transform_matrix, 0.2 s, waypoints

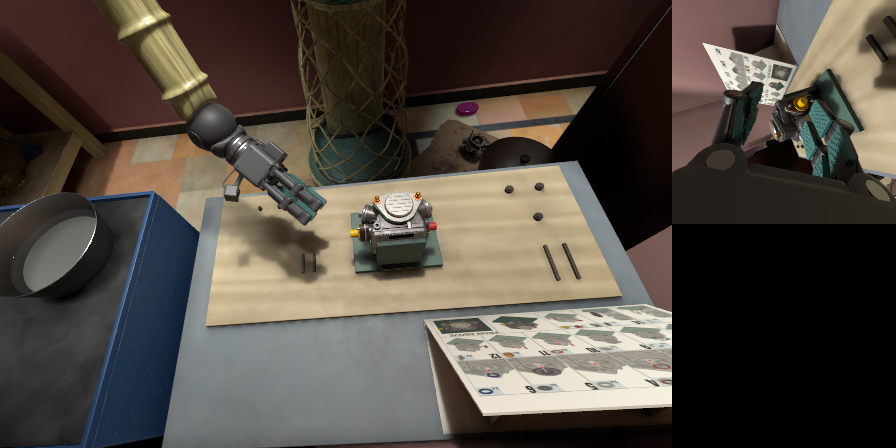R 836 -160 177, 61 68 -41, -57 2 -82, 60. Camera 1148 -88 670, -48 -5 -87, 9 99 -10
matrix: 0.549 -0.574 0.607 0.836 -0.730 0.024 0.683 -0.160 -0.407 -0.818 -0.406 0.177; gripper: 0.060

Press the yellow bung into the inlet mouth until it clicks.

done
